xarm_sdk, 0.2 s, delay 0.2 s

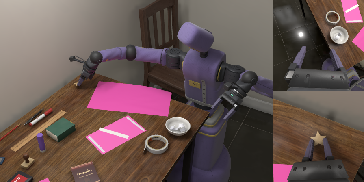R 409 -553 33, 25 -48 -84, -88 -47 0, 26. L 416 207 148, 63 -36 -69, -50 -87 0, 68. Camera 1533 495 1044, -69 -43 -58, -52 85 -1
right.set_servo_cartesian([409.2, -553.4, 33.5, 180.0, -33.1, -62.2])
right.set_gripper_position(325)
left.set_servo_cartesian([415.8, 206.7, 148.1, -180.0, -46.4, -30.1])
left.set_gripper_position(846)

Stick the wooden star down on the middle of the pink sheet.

right.set_servo_cartesian([435.8, -501.4, 66.5, 179.9, -33.0, -54.9])
right.set_gripper_position(316)
left.set_servo_cartesian([415.8, 207.0, 148.0, -180.2, -46.5, -30.0])
